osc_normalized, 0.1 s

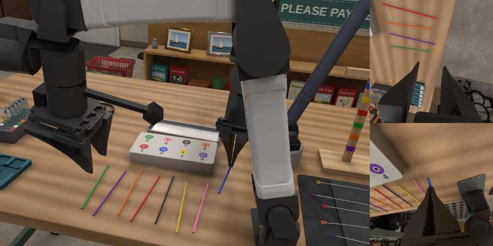R 135 126 59, 11 38 -92, -97 24 -1, 3. L 378 281 145, 9 -18 -98, 23 96 -16, 42. Camera 218 740 466, 3 -88 -47, -100 -7 6

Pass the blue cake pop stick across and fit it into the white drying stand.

[0.122, -0.018, 0.086, 0.198, -0.126, -0.008, 1.00, -0.056, -0.058, 0.073, -0.098, -0.110, -0.183, -0.12]
